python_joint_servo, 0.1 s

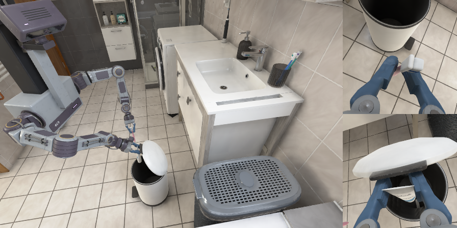R joints 91 14 54 95 23 43 -43, 484 -24 556, 72 26 -64, 33 -94 -1, 25. L joints 96 42 15 108 -24 6 -102, 351 181 484, 36 -58 -73, -85 -53 0, 6. Torso joints 430. Base. Camera 835 -627 1387, -17 75 -65, 98 18 -4
right.servo_j([1.583, 0.250, 0.947, 1.652, 0.397, 0.753, -0.750])
right.gripper.move(0.025)
left.servo_j([1.678, 0.742, 0.262, 1.892, -0.414, 0.110, -1.782])
left.gripper.move(0.006)
torso.move(0.430)
base.move(0.000, 0.000, 0.000)

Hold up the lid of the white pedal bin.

right.servo_j([1.583, 0.250, 0.946, 1.652, 0.397, 0.752, -0.751])
right.gripper.move(0.045)
left.servo_j([1.649, 0.665, 0.345, 1.847, -0.393, 0.158, -1.693])
left.gripper.move(0.000)
